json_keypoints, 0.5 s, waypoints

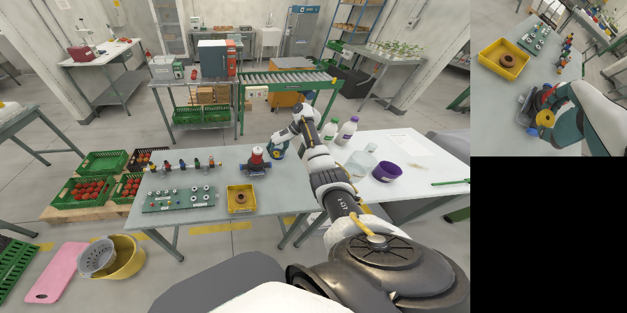R 500 -433 132, -1 0 -100, 35 94 0, 24, tips 15 27 124, 24 66 125, 6 66 125, -10 41 56, -22 41 51. Base. Head -22 46. Camera 66 -36 685, 64 -26 -72, -38 -93 0
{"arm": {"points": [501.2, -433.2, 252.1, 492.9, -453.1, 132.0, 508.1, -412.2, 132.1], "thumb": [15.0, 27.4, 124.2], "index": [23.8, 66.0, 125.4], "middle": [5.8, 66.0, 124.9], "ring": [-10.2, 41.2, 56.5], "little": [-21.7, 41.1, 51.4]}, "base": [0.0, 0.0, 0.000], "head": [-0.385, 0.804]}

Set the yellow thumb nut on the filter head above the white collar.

{"arm": {"points": [557.1, -363.6, 301.4, 554.5, -377.5, 181.4, 558.1, -348.7, 181.5], "thumb": [16.4, 48.1, 118.1], "index": [22.6, 55.0, 122.5], "middle": [5.4, 56.0, 121.3], "ring": [-10.2, 43.2, 55.4], "little": [-21.4, 41.2, 50.9]}, "base": [0.0, 0.2, 0.000]}
